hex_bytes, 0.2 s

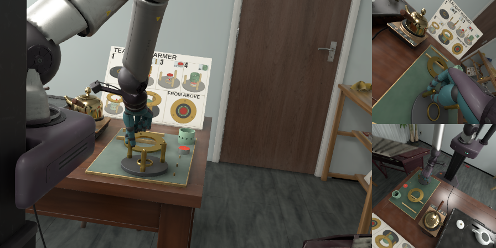R -114 413 1169, 1 100 2, 7 -2 100, 0, tips 6 38 125, 26 52 125, 6 45 70, -10 42 61, -22 40 55. Camera 1271, 3 28 96, 99 -11 0

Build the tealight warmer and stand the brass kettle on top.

800800800800800800FFB81F7E380D800800800800800800800800800800800800
